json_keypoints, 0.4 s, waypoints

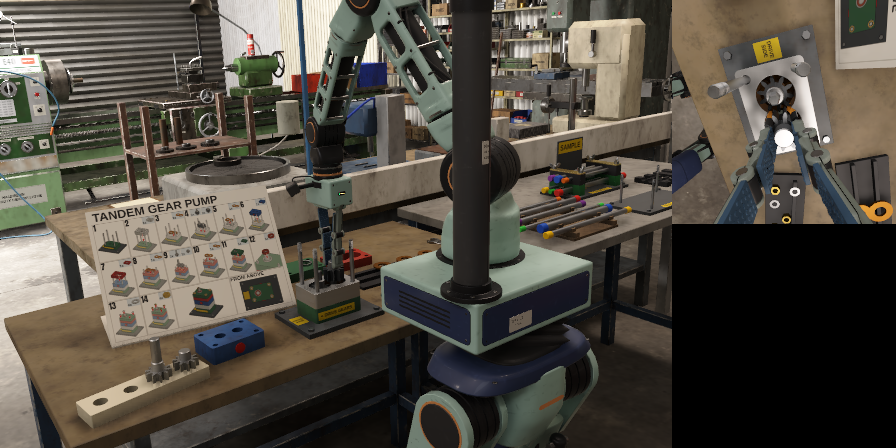R 436 35 137, 0 0 -100, 100 2 0, 21. Base. Camera -723 800 608, 80 -54 -27, -57 -82 -5
{"arm": {"points": [435.8, 35.6, 257.1, 415.7, 35.0, 137.0, 456.4, 35.9, 137.1]}, "base": [0.0, 0.0, 0.000]}

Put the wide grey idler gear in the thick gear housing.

{"arm": {"points": [435.4, 35.5, 248.5, 420.2, 35.0, 128.4, 451.1, 35.5, 128.5]}, "base": [0.1, 0.1, 0.000]}
